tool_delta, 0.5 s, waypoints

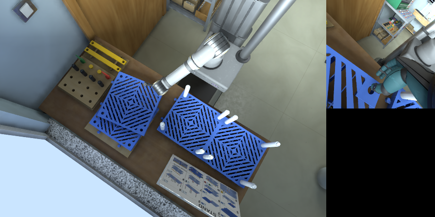R -24 1155 388, -23 96 -15, 45 24 86, 22, tips 12 22 105, 17 56 105, 4 57 106. Base. Camera 1264, 0 98 22, 100 1 0

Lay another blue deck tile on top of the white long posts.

R575524519576488502523t500488499i500512500m500510499 B500500500
